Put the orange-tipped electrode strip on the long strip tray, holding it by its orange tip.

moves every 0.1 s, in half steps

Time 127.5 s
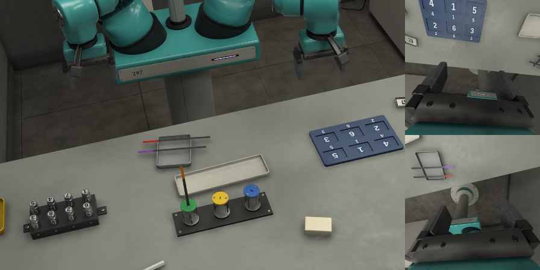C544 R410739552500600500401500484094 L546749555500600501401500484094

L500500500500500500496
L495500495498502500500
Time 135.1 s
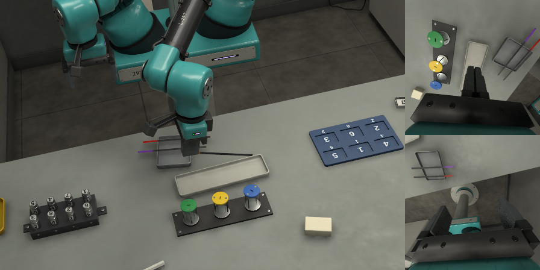C544 R410739552500600500401500484094 L466766511487599495472501596001

L500568508510502465500
L501568504510502465500
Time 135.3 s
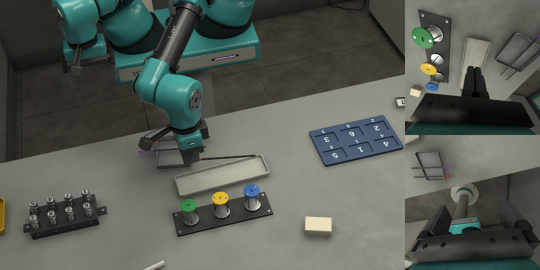C544 R410739552500600500401500484094 L466774512500600499473501596001

L500564502511502467500
L500552500509500475500
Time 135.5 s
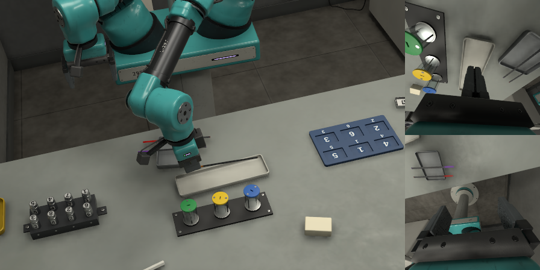C544 R410739552500600500401500484094 L466783512516599504474500597001

L500536500507500484500
L500520500502500491500
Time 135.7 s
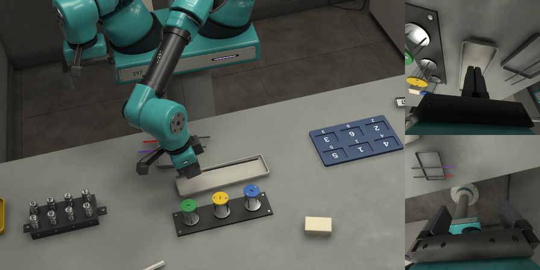C544 R410739552500600500401500484094 L466787512523597507474499597001

L498508500
L500502500
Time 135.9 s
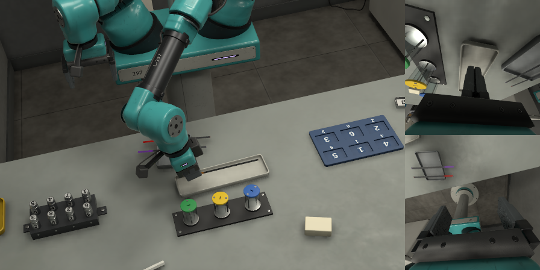C544 R410739552500600500401500484094 L466788512524597507474500597001

hold
hold
hold
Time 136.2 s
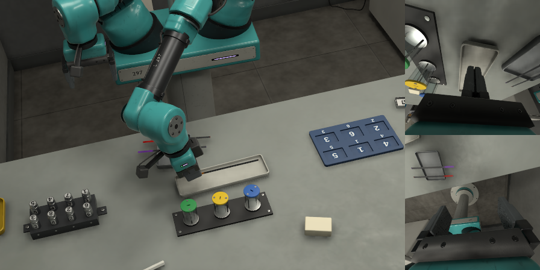C544 R410739552500600500401500484094 L466788512524597506474500597001

L499512502
L497524505
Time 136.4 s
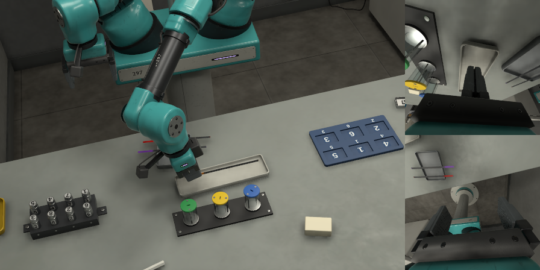C544 R410739552500600500401500484094 L466789512524597506474500597001

L497530505502502500500
L497528505
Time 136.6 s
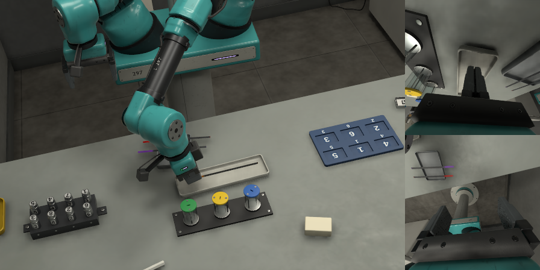C544 R410739552500600500401500484094 L465792513524597507475499597001

L497520503
L499512502
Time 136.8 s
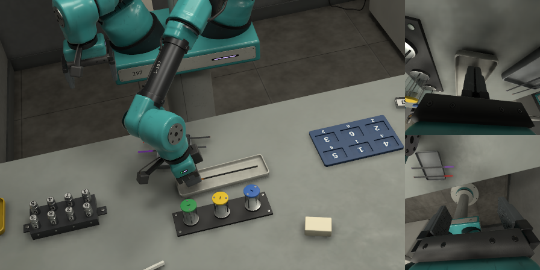C544 R410739552500600500401500484094 L465795513524597507475499597001

hold
hold
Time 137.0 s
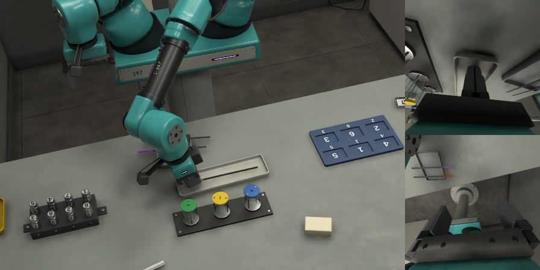C544 R410739552500600500401500484094 L465795514524597507475499597001

hold
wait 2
L500500500500500498517
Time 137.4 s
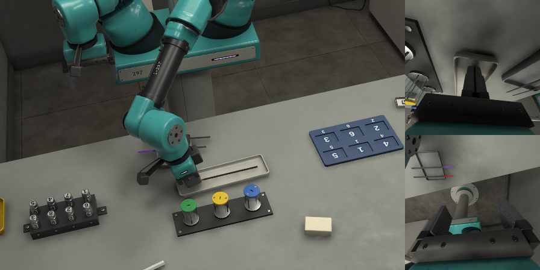C544 R410739552500600500401500484094 L465795514524597507475499597001

hold
hold
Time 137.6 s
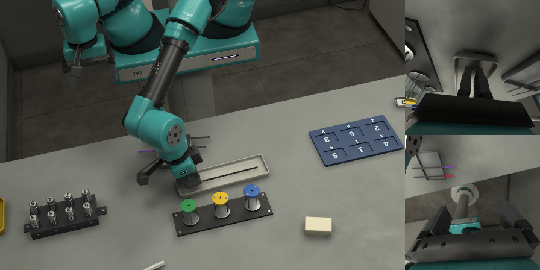C544 R410739552500600500401500484094 L465795514525597507475500597014

hold
L500496500
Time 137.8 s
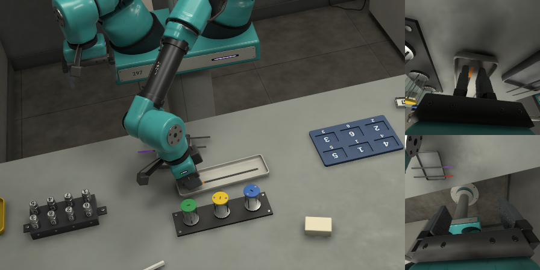C544 R410739552500600500401500484094 L465795514525597507475500597018

L500488500
L500474502500500500506
